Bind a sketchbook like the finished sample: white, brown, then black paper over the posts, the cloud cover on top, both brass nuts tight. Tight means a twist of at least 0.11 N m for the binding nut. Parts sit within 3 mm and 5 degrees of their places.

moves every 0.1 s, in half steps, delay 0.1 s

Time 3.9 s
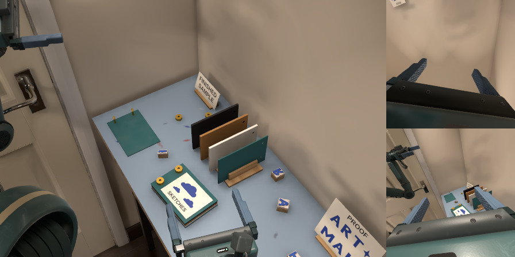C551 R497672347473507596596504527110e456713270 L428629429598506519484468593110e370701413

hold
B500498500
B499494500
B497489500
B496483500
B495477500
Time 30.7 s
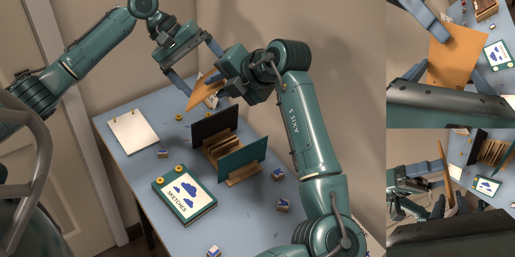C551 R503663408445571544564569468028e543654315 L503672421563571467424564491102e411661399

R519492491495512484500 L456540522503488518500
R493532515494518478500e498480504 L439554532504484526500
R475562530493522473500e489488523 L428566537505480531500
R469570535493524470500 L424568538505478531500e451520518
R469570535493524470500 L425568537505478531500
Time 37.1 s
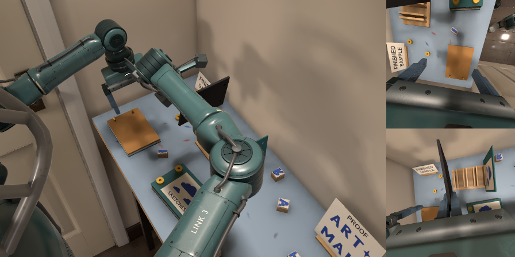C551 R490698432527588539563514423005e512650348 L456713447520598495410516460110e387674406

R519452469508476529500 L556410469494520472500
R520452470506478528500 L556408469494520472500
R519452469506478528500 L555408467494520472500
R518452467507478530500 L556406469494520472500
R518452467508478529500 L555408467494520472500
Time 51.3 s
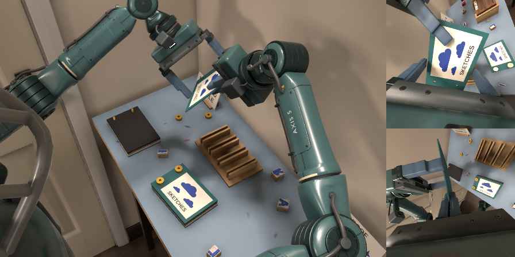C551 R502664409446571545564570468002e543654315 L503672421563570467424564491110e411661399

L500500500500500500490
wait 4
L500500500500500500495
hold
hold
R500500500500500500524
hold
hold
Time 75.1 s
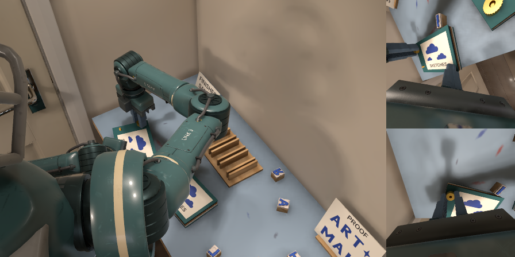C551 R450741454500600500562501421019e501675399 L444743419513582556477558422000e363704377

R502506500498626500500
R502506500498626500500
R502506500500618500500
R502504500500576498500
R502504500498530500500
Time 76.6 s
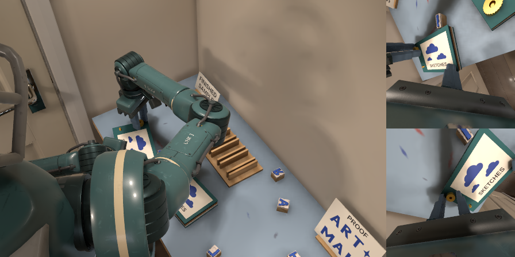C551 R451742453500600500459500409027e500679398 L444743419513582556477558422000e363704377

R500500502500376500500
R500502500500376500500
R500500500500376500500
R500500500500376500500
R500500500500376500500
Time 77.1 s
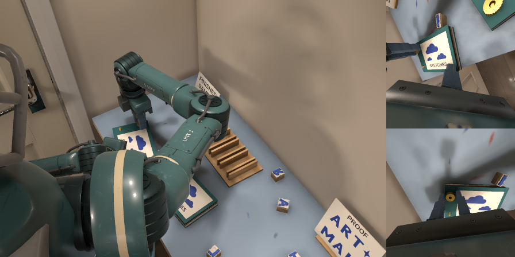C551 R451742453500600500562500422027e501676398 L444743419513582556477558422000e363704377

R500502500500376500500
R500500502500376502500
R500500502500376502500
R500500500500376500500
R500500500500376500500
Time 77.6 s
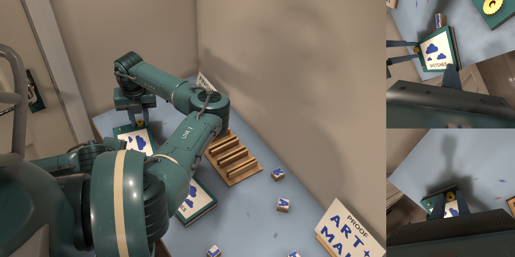C551 R451742454500600500598500522027e501673399 L444743419513582556477558422000e363704377

R500500502500376500500
R500500502500376500500
R500502500500376500500
R500500500500376500500
R500500500500378500500
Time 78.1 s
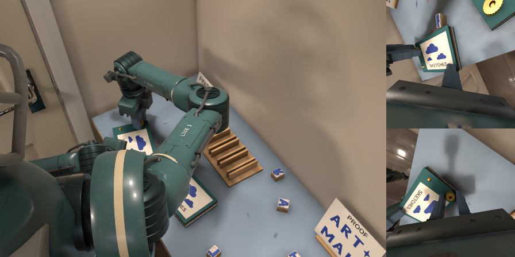C551 R451742454500600500522500597027e501671400 L444743419513582556477558422000e363704377

R500500500500376500500
R500500500500376500500
R500500500500376500500
R500502500498376500500
R500500502498376500500
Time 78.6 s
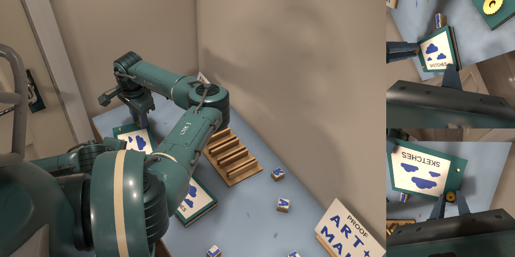C551 R451742453500600501422500563027e501670400 L444743419513582556477558422000e363704377

R500500502500376500500
R500500500500376500500
R500500500500384500483
R500500500500426500500
R500502500500472500500
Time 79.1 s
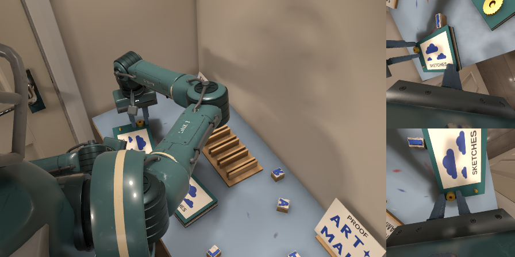C551 R451742453500600500409500459023e501668401 L444743419513582556477558422000e363704377

hold
R502502500500508500500
R502502500500550500500
R502502500500596500500
R500502500500618500500
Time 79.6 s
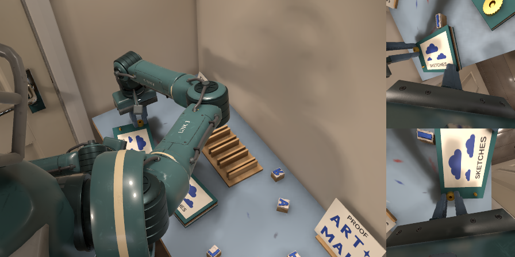C551 R451742454500600500408500460019e501668401 L444743419513582556477558422000e363704377

R500502500500622500500
R500502500500624500500
R500502500500624500500
R500502500500624500500
R500502500500624500500e500500500
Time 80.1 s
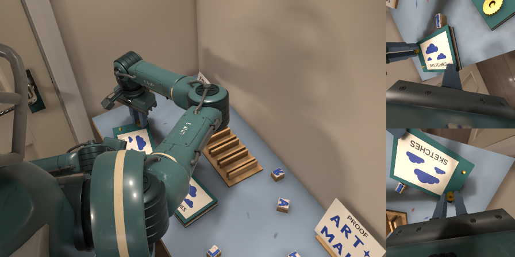C551 R451742454500600500423500563019e501670400 L444743419513582556477558422000e363704377

R500502500500624500500
R500502500500624500500
R500502500500624500500
R500502500500624500500
R500502500500624500500
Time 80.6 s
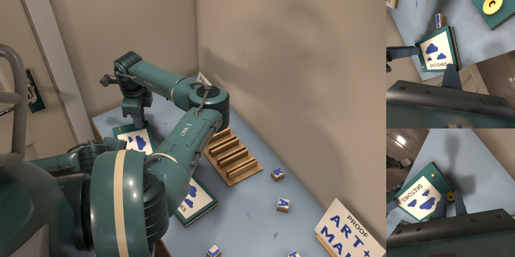C551 R451742453500600500524500597019e501671400 L444743419513582556477558422000e363704377

R500502500500626500500
R500502500500624500500
R500502500500624500500
R500504500500624500500
R502504500498624500500
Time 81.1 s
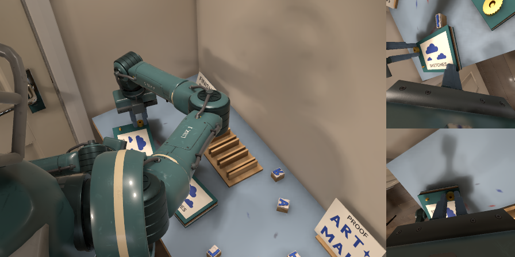C551 R451742453500600500598500521019e501673399 L444743419513582556477558422000e363704377

R502504500500624500500
R502504500500624500500
R502504500500624500500
R502504500498624500500
R502504500498624500500
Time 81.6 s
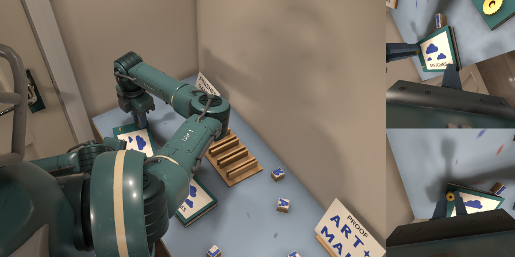C551 R450742453500600501561500421019e501676398 L444743419513582556477558422000e363704377

R502504500500624500500
R502504500500624498500
R502504500498616498500
R502504500498576500500
hold
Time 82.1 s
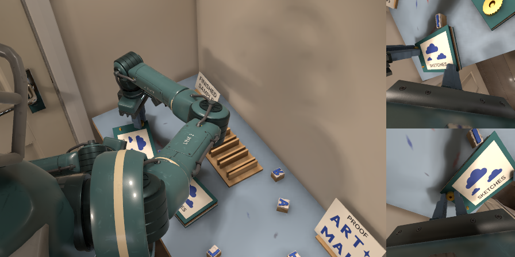C551 R450742454500600500458500409019e500679397 L444743419513582556477558422000e363704377

hold
R502504500500500500500
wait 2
R502504500500498500510
R502504500500498500508
hold
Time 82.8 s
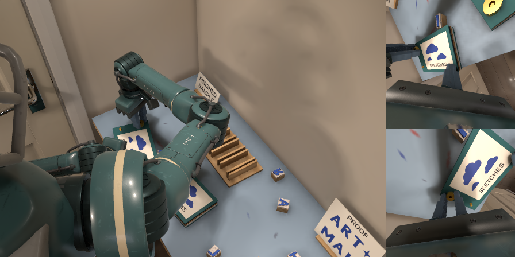C551 R450742454500600500446500416020e500680397 L444743419513582556477558422000e363704377

R500500500500500500500
R500500500500492500500
R500500502500450500500
R498500502500404500500
R498500500500382500500
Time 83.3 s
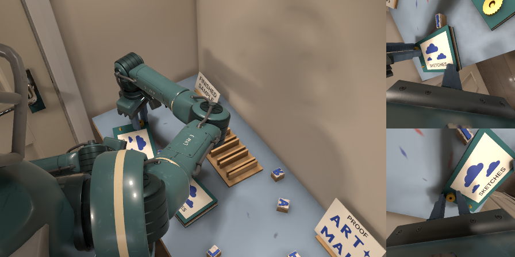C551 R451742453500600500458500409027e500679397 L444743419513582556477558422000e363704377

R500500500500378500500
R500498502500376500500
R500500502500374500500
R500500502500376500500
R500500500500376500500
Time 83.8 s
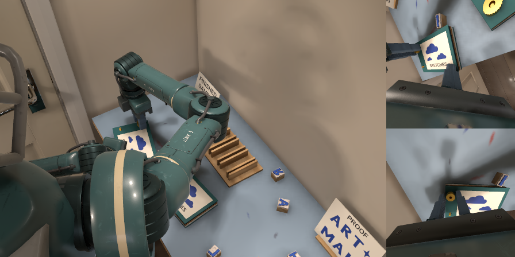C551 R451742454500600500562500422027e501676398 L444743419513582556477558422000e363704377

R500500500500376500500
R500502500500376500500
R500500502500376500500
R500500500498376500500
R500500500498376500500
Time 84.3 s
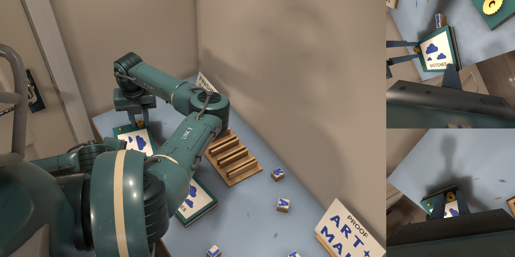C551 R451742454500600501598500522027e501674399 L444743419513582556477558422000e363704377

R500500500500376502500
R500500502500376502500
R500500502500376500500
R500502500500376500500
R500500500500376500500
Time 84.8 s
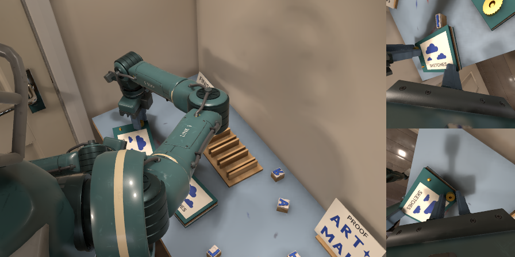C551 R451742454500600500523500597027e501672400 L444743419513582556477558422000e363704377

R502500500500376500500
R500500500500376500500
R500500500500376500500
R500500500500376500500
R500502502500376500500
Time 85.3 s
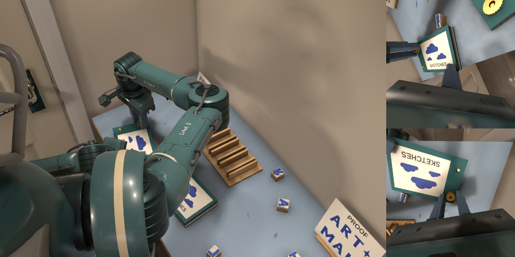C551 R451742453500600500422500563027e501670400 L444743419513582556477558422000e363704377

R500502502500376500500
R500500500500376500500
R500500500498384500483
R500500500498426500500
R500500500500472500500
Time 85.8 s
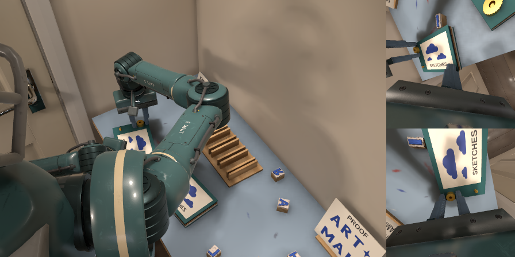C551 R451742453500600500409500459021e501669401 L444743419513582556477558422000e363704377

hold
R500500500500508500500
R500500502500550500500
R500500500500596500500
R500500500500620500500
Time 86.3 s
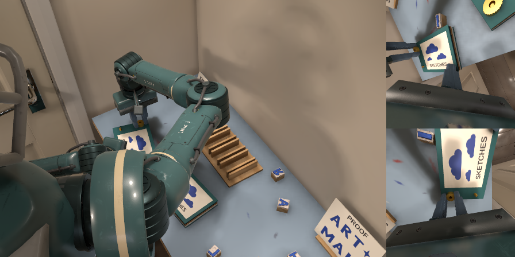C551 R451742453500600500408500460019e501669401 L444743419513582556477558422000e363704377

R500500500500622500500
R500500500500624500500e502496500
R500500500500624500500
R500500500500624500500
R500500500500624500500
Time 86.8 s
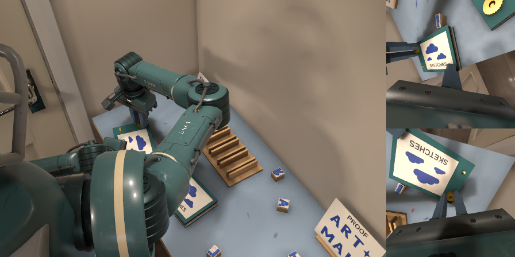C551 R451742453500600500423500564019e501669400 L444743419513582556477558422000e363704377

R500500500500624500500
R500502500498624500500
R500502500498624500500
R500502500500624500500
R500502500500624500500
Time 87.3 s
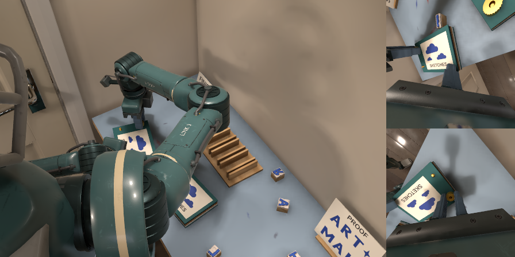C551 R451742453500600500524500597019e501671400 L444743419513582556477558422000e363704377

R500502500498624500500
R500502500498624500500
R500502500500624500500
R500502500500624500500
R500502502498624500500
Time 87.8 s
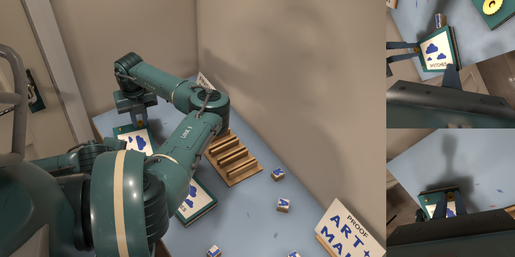C551 R451742453500600500598500521019e501673399 L444743419513582556477558422000e363704377

R500502500498624500500
R500502500500624500500
R500502500500624498500
R500502500500624498500
R500502500500624500500
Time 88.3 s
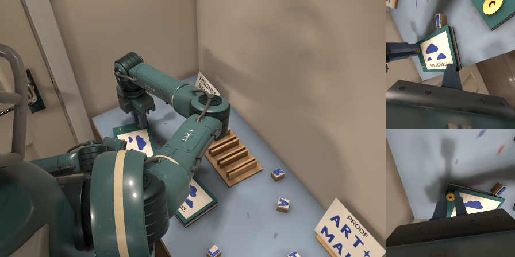C551 R451742453500600500561500421019e501676398 L444743419513582556477558422000e363704377

R500502500500624500500
R500502500498624500500
R500502500500616500500
R500502500500574500500
R500502500498530500500
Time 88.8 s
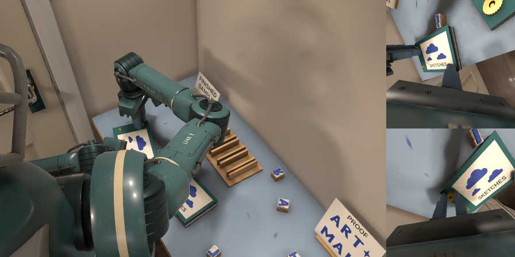C551 R451742454500600501457500410019e500679397 L444743419513582556477558422000e363704377

hold
hold
R500502500500498500510
R502502500500498500508
hold
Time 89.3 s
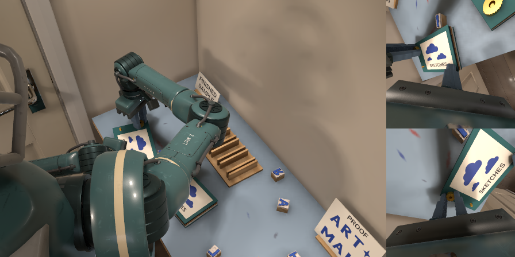C551 R451742454500600500446500416020e500679397 L444743419513582556477558422000e363704377

hold
R498500500500492500500
R498500500500450500500
R500500502500406500500
R502500502500382500500
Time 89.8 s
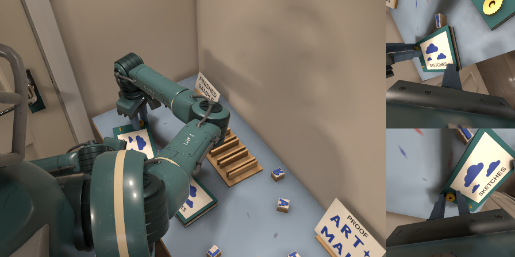C551 R450743453500600500459500409027e500679397 L444743419513582556477558422000e363704377

R500500502500376500500
R498500500500376500500
R500500500500376500500
R500500500500376500500
R500500502500376500500
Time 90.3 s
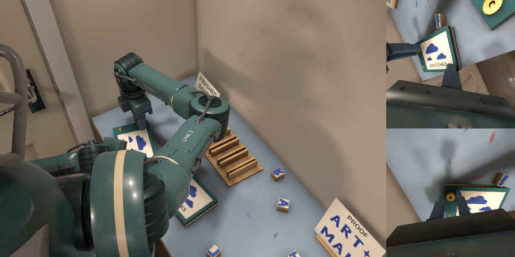C551 R451743453500600500562500422027e501676398 L444743419513582556477558422000e363704377

R500500500500376500500
R500500500498376500500
R500500500500376500500
R500500502500376502500
R500500500500376500500
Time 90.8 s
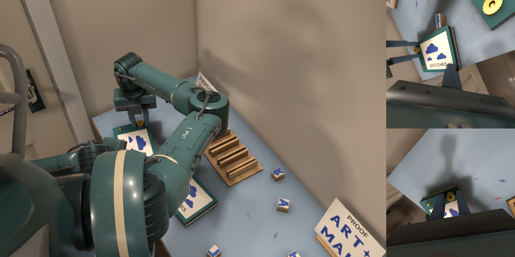C551 R451743453500600500598500522027e501674399 L444743419513582556477558422000e363704377

R500500502500376500500
R500500502500376500500
R502502500500376500500
R500502500500376500500
R500500500500376500500
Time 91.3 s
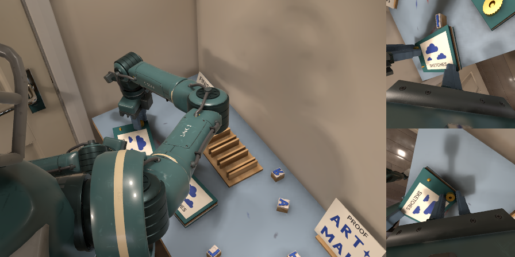C551 R451743454500600500523500597027e501672400 L444743419513582556477558422000e363704377

R500500502500376500500
R500500500500378500500
R500500500498378500500
R500500500498376500500
R500500502500376500500
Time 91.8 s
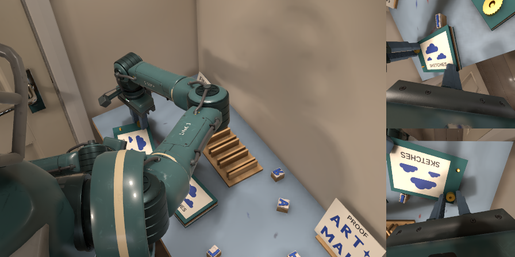C551 R451743453500600500423500563027e501670400 L444743419513582556477558422000e363704377

R500500500500376500500
R500500500500376500500
R500500500500384500483
R500502502500426500500
R500502500500470500500
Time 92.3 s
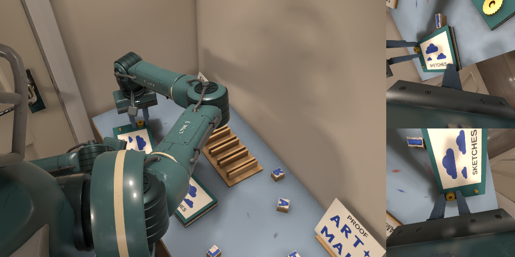C551 R451743453500600500409500459025e501669401 L444743419513582556477558422000e363704377

hold
R500502500500508500500
R500502500500552500500
R500502500500596500500
R500502500500618500500
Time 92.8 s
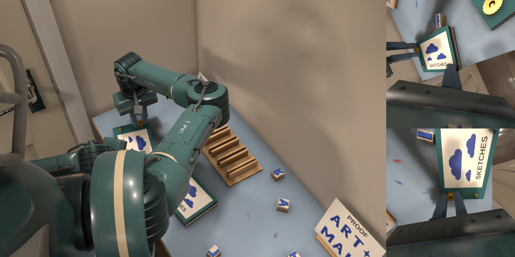C551 R451742453500600500408500460019e501669401 L444743419513582556477558422000e363704377

R500502500500622500500
R500502500500624500500e500500500
R500502500500624500500
R500502500500624500500
R500502500500626500500
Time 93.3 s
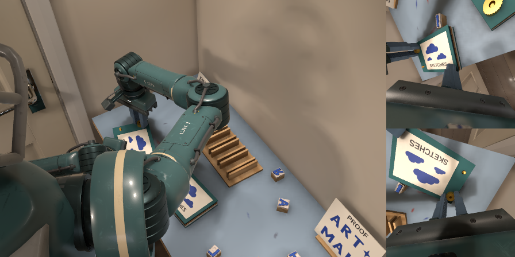C551 R451743453500600500423500563019e501669400 L444743419513582556477558422000e363704377

R500502500500624500500
R500502500500624500500
R500502500500624500500
R500502500500624500500
R500502502500624500500
